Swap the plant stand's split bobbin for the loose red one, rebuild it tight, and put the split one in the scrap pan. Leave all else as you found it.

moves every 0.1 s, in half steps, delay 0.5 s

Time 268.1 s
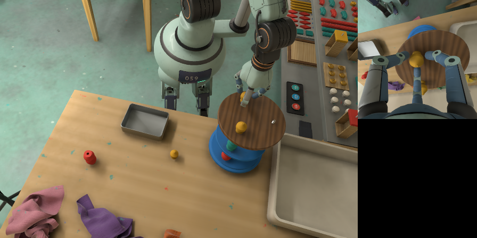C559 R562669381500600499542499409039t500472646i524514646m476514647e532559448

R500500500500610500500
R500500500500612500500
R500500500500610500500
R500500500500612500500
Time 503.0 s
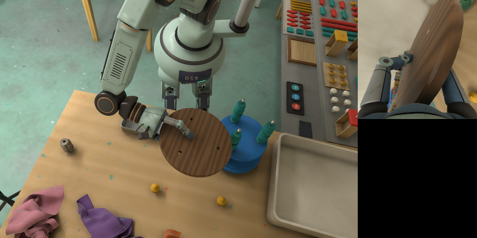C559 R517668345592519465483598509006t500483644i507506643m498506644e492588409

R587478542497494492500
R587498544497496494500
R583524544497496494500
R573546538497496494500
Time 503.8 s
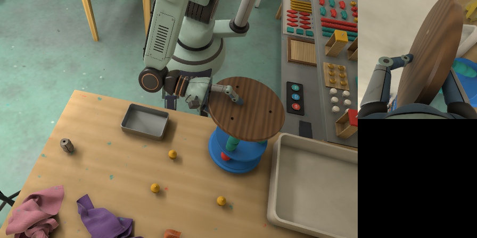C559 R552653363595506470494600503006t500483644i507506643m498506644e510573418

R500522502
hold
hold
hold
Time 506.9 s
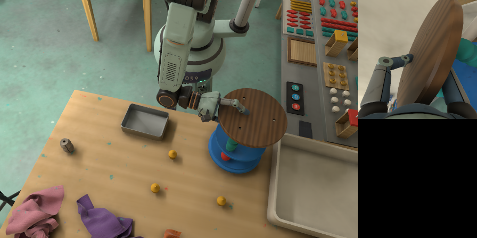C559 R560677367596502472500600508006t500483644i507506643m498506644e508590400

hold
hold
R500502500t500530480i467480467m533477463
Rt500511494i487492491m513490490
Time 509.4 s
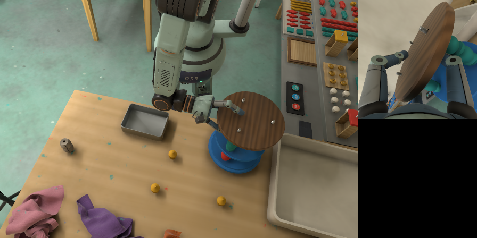C559 R554681369596501472499600501048t500469646i526515647m469516647e502594398

R435500519498498502500
R436502513488484516500
R438504508476470531500
R446510499469460538500
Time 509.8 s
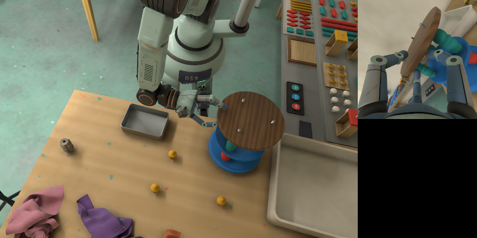C559 R539680373596501472499600501048t500469646i527515647m471516647e492595402

R453516491464456539500
R462520485463454537500
R470522484461456535500
R474524482461454531500
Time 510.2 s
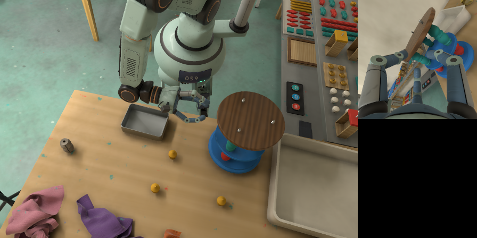C559 R525681377598510482488599491046t500469646i527515647m473515647e486593407

R478524481462452529500
R483524477460450529500
R487522480460452525500
R489524480460450525500
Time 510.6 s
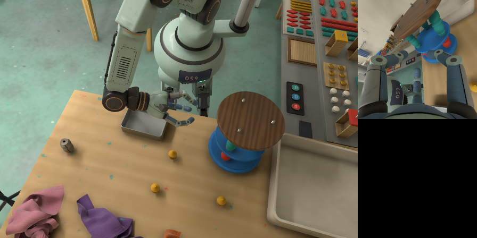C559 R516686375593536508470585457046t500469646i527515647m473515647e489591407

R489524480462448523500
R491524481463446521500
R493526481463446521500
R495526481463446519500
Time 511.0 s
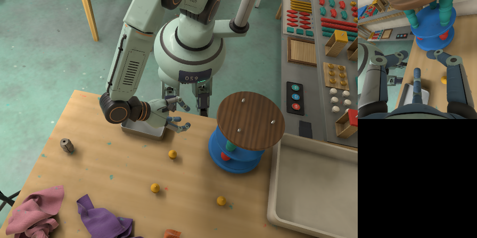C559 R511692371577559525477561424046t500469646i527515647m473515647e494591405

R494526483465446517500
R494528483465444517500
R497530481465442517500
R497530481468444516500
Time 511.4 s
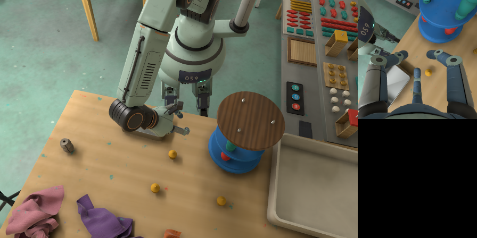C559 R508698367553579532505535406046t500469646i527515647m473515647e502589403

R496532483468442516500
R498534486468442516500
R498538486470442516500
R498542488472444516500
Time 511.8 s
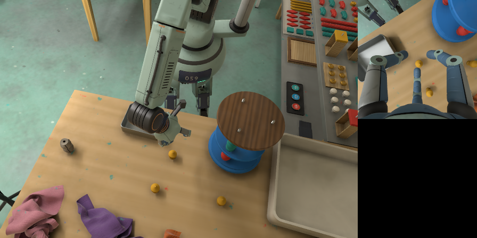C559 R506705363529592527542513410046t500469646i527515647m473515647e508586404

R499544490474448515500
R501540496483466510500
R500536500491484505500
R500520500
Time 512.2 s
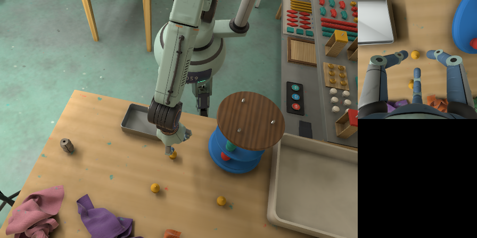C559 R505712359509599513576501436046t500469646i527515647m473515647e514584405

hold
R500500500
hold
R500504500
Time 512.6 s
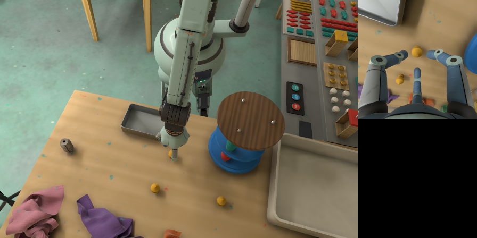C559 R505721357500600500591500459046t500469646i527515647m473515647e515586403

R498522500498502500500
R498540498
R500544498498502502500
R500540500
R500522500
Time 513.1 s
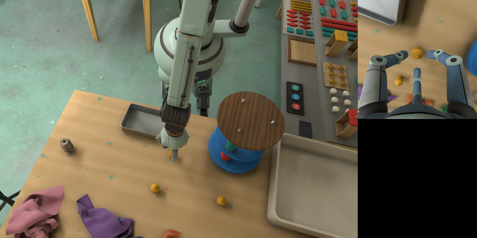C559 R505722357500600500591500459046t500469646i527515647m473515647e515587402

hold
hold
Rt500506500i495497500m506497500
R502498502t500502500i498499500m502499500
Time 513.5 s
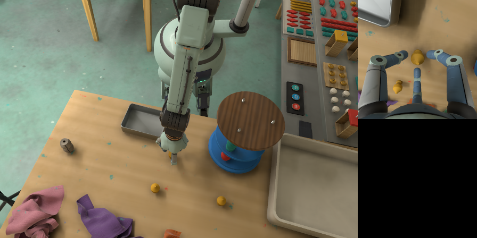C559 R505730356499600499590500457046t500469646i527515647m473515647e515591398

Rt500504499i494496498m507496498
R500500500t500505500i496497500m505497500
Rt500504500
Rt500504501i497499501m503498501
Rt500500501i499500500m501500500
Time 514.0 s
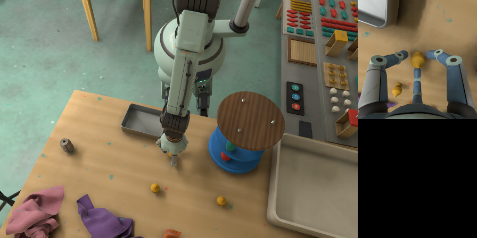C559 R505732356499600499590500457041t500472646i525514647m475514647e515593397

Rt500503499i495498498m505497498
Rt500506497i492495496m509495495
Rt500508496i490494495m511494494
R500496500
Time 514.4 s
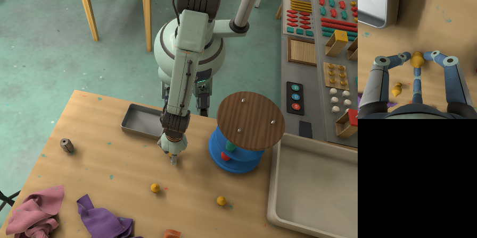C559 R505732356499600499590500457031t500476646i521512647m480511647e515593397

R500474500500496500500i490495496m509495496
R502448500500490498500
R504418501500478498500
R510400501500466500500
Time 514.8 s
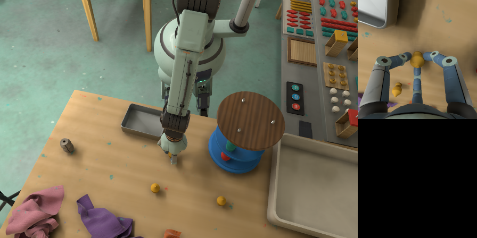C559 R505732356499600499590500457027t500478646i519511646m482510646e515593397

R518392500500458500500
R524392501502454500500
R530398500502450500500
R538400501500446500500
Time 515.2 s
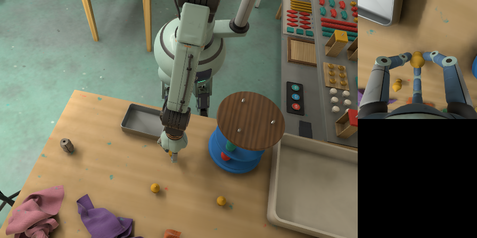C559 R505724357500600499593499462027t500478646i519510646m482510646e516586403

R546404502500446498500
R552404501500442498500
R558408502500442500500
R564414503500440500500
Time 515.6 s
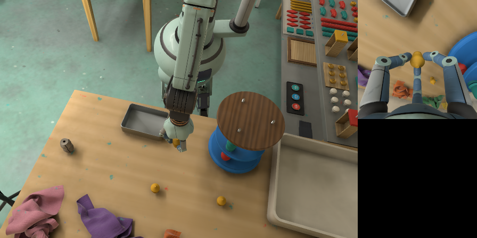C559 R509700357500600499600500494027t500478646i519510646m482510646e520573417

R570420504500440498500
R574424504500440498500
R580430505500442498500
R586436504500442498500
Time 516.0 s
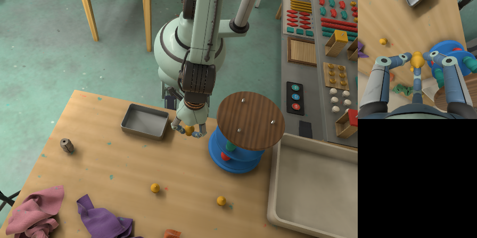C559 R520679357501600498593500537027t500478646i519510646m482510646e525565430

R594444505500442498500
R596452505500444498500
R600464506500446498500
R604478506500450498500
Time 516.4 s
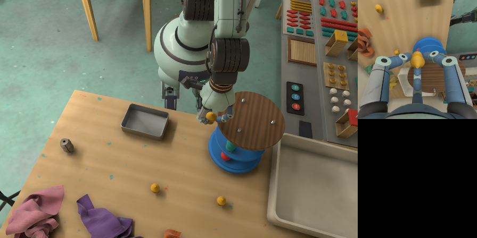C559 R536661358501600498567501574027t500478646i519510646m482510646e529562438

R604500506498454498500
R592524505498460498500i489496495
R570548504500466498500
R548568503500470498500
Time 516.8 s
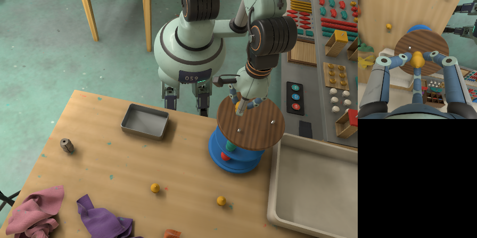C559 R556649360502600499530501595027t500478646i519510646m482510646e533562440

R522562501498480498500
R506546501498490498500
R500524500
R500508500500500500500
